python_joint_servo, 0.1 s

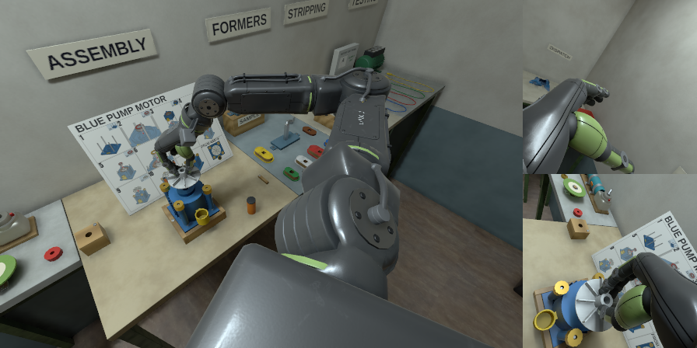R joints 121 90 -120 119 83 -54 11, 419 -362 1023, 0 0 -100, 94 34 0, 12, tips 14 29 124, 24 54 126, 6 57 125, -10 43 56, -22 41 51. L joints 14 109 26 137 43 -72 151, 433 335 1411, 95 -26 -16, -30 -91 -29, 96, tips 15 12 123, 21 -106 124, 4 -106 125, -13 -107 122, -28 -104 102. Torso joints 459. Base. Head -65 45. Camera 55 -74 1430, 30 -64 -71, -91 -43 0
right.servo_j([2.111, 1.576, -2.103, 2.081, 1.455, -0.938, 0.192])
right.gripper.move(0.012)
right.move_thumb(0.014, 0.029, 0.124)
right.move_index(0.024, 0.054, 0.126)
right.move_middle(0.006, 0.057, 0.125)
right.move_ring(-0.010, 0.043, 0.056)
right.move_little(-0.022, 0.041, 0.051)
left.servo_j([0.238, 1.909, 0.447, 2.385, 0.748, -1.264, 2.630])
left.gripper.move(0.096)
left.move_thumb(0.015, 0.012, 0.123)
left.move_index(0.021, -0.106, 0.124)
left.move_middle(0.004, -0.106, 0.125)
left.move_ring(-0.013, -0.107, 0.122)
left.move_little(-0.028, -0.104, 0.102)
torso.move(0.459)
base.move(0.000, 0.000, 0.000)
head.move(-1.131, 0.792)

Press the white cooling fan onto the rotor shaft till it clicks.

right.servo_j([2.101, 1.573, -2.108, 2.073, 1.468, -0.914, 0.190])
right.gripper.move(0.000)
right.move_thumb(0.017, 0.049, 0.118)
right.move_index(0.020, 0.041, 0.120)
right.move_middle(0.006, 0.049, 0.121)
right.move_ring(-0.010, 0.042, 0.057)
right.move_little(-0.021, 0.041, 0.051)
